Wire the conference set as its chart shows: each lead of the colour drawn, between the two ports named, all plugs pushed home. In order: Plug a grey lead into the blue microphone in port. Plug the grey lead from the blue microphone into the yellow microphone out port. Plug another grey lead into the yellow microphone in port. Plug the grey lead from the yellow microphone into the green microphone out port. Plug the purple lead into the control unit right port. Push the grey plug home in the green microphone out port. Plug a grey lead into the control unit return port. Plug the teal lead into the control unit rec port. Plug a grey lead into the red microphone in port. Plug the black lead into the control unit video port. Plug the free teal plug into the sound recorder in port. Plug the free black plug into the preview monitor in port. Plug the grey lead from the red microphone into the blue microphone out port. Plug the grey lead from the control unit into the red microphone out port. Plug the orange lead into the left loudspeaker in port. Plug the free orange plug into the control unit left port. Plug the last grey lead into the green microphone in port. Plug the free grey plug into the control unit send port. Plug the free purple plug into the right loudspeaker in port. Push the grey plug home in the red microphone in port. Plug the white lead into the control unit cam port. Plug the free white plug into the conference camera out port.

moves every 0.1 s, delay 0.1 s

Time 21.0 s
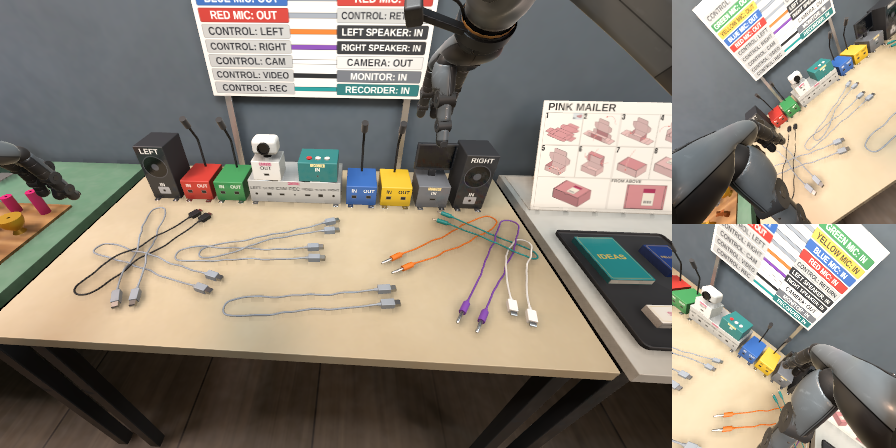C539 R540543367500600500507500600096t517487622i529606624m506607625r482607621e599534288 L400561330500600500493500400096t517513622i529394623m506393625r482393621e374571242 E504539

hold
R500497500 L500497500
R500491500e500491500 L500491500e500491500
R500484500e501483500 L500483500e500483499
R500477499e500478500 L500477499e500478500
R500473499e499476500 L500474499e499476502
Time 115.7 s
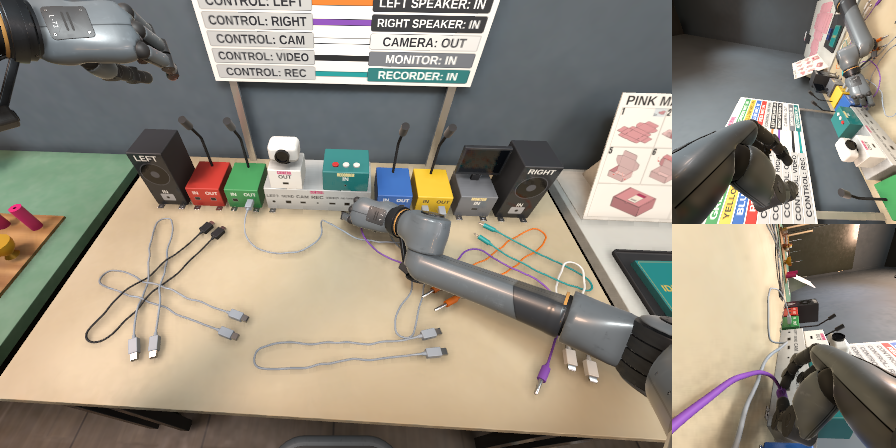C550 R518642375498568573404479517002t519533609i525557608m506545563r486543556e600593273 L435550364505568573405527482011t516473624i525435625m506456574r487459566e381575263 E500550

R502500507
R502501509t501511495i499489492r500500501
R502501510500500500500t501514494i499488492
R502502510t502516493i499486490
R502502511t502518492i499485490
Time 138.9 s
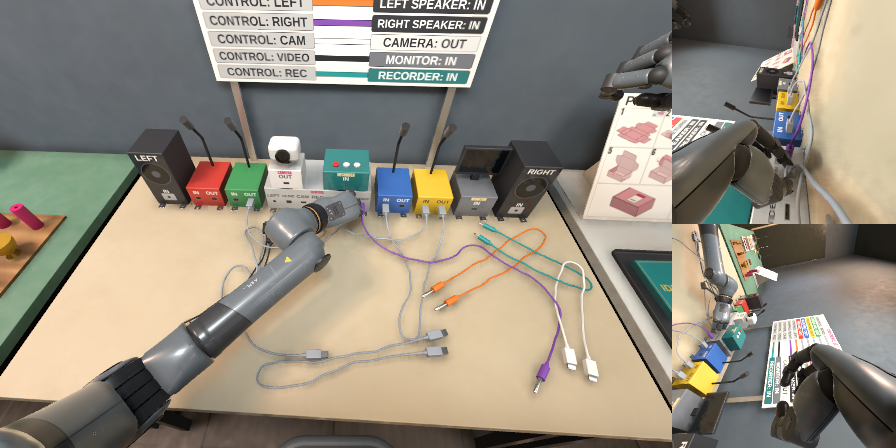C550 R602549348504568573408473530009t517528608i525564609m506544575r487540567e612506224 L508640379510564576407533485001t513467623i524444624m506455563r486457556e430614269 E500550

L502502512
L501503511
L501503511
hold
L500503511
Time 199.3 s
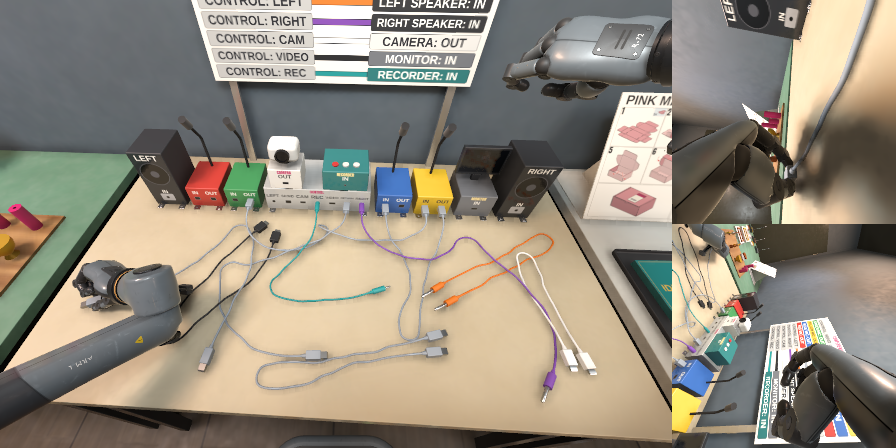C550 R570550355504568573408473530008t517529607i525564608m506544575r487541566e618580257 L376645321432568474556527422004t514468624i525440625m506456575r487460567e380585242 E500550

Lt504481493i498519491m500500497r500500497
Lt505474490i498524488r500500497
Lm500500497r500500497
Li498523489m500500497r500500497
Lt508477491m500500497r500500497
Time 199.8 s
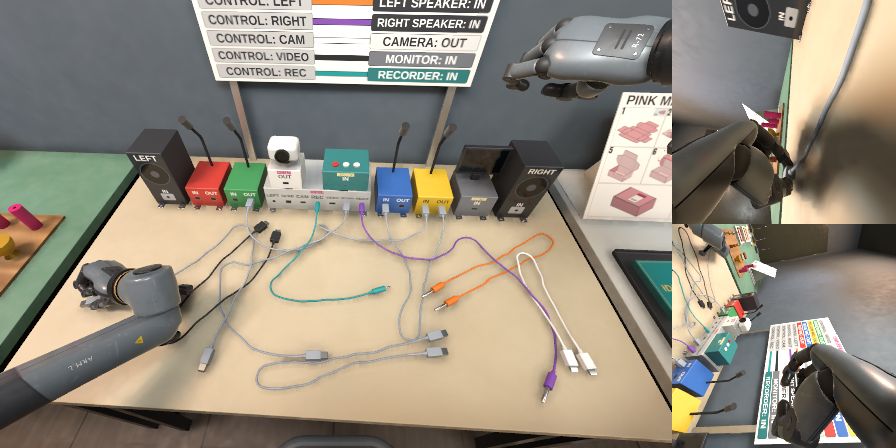C550 R570550355504568573408473530008t517529607i525564608m506544575r487541566e618580257 L376646321432568474556527422000t512465622i524442624m506456571r487460563e380585242 E500550

Lm500500497r500500497
L500499499
L500490499499501500500m500500497r500499497e495491500
L499478500499502499500t508480493i498521490m500500497
L500466501499504498500t508488496i499514494m500500497r500499498
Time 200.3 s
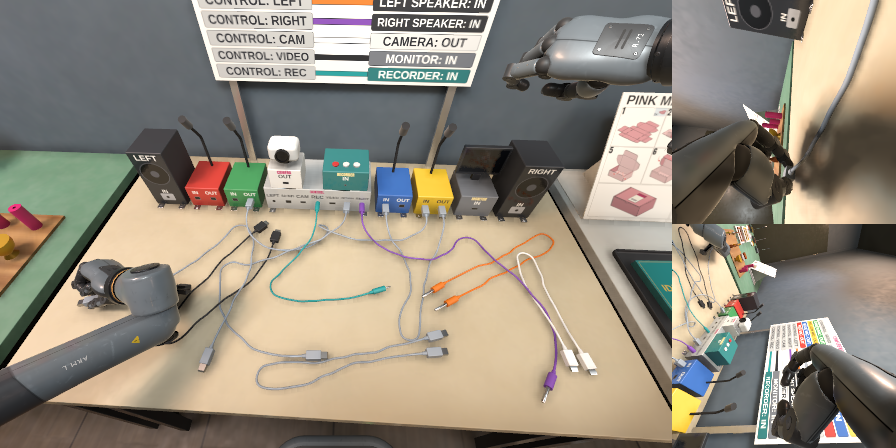C550 R570549355504568573408474530008t517529607i525564608m506544575r487541566e618580257 L376643320431568474556526421000t512465622i525442624m506456567r487459558e380584242 E500550

L502460502498507497500t507491498i499510496m500500497r500499498
L504464506497511496500m500499498r500499499
L506471510496514494500t505487496i499513495r500499499e489463495
L507479512495516494500t504483495i499515494
L508484514494517494500t504481493i499518492
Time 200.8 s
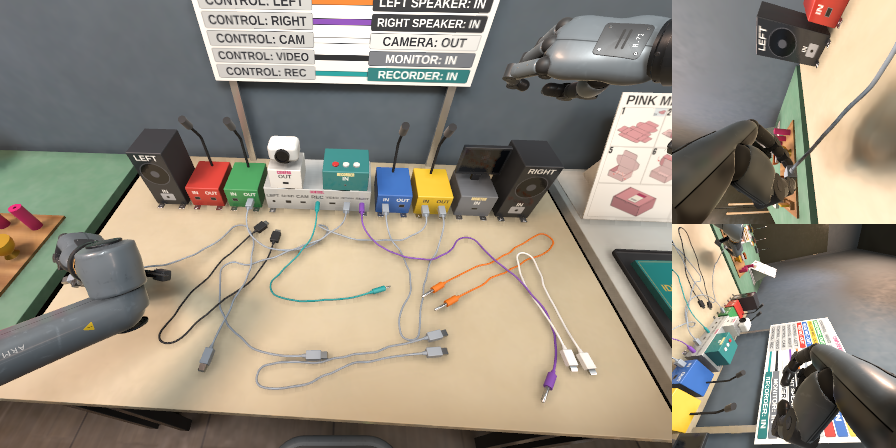C550 R570549355504568573408473530008t517529607i525564608m506544575r487541566e618580257 L379625324433573484541518410002t516467623i525442624m506455563r486458556e374568239 E500550

L508488514494517495500t504479492i498520491
L508489514495517495500t505477491i498523489
L509491514495517495500t506476490i498524488
L509492515495518496500
L509493515495518497500t507477491
